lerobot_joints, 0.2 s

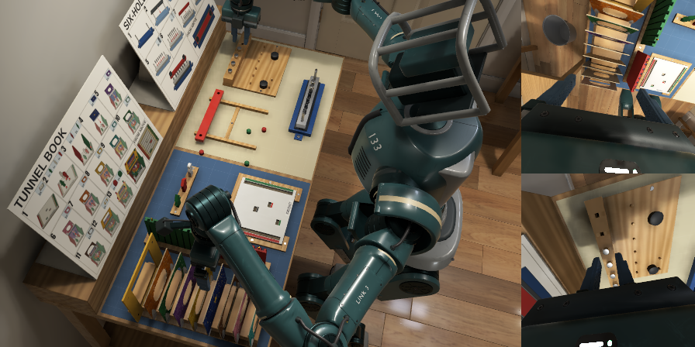R joints 90 51 -95 57 -86 85 -83, 562 -442 892, 1 2 -100, -100 1 -1, 26. L joints 111 72 -83 105 -76 114 -144, 385 372 1083, -1 0 -100, 0 -100 0, 110. Torso joints 349. Base. Camera 223 770 2067, 11 -53 -84, -97 -26 4
{"right_j1.pos": 89.6, "right_j2.pos": 51.1, "right_j3.pos": -94.5, "right_j4.pos": 57.1, "right_j5.pos": -86.3, "right_j6.pos": 85.2, "right_j7.pos": -83.4, "right_grip.pos": 24, "left_j1.pos": 110.8, "left_j2.pos": 72.2, "left_j3.pos": -83.3, "left_j4.pos": 105.2, "left_j5.pos": -75.6, "left_j6.pos": 114.2, "left_j7.pos": -143.5, "left_grip.pos": 100, "t1.pos": 349.3, "forward.pos": 0.0, "left.pos": 0.0, "turn_left.pos": 0.0}

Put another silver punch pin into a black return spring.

{"right_j1.pos": 86.5, "right_j2.pos": 49.9, "right_j3.pos": -96.4, "right_j4.pos": 55.0, "right_j5.pos": -85.7, "right_j6.pos": 80.4, "right_j7.pos": -84.4, "right_grip.pos": 24, "left_j1.pos": 110.5, "left_j2.pos": 72.5, "left_j3.pos": -83.5, "left_j4.pos": 105.5, "left_j5.pos": -75.8, "left_j6.pos": 113.8, "left_j7.pos": -143.6, "left_grip.pos": 100, "t1.pos": 352.6, "forward.pos": -0.1, "left.pos": -0.1, "turn_left.pos": 0.0}
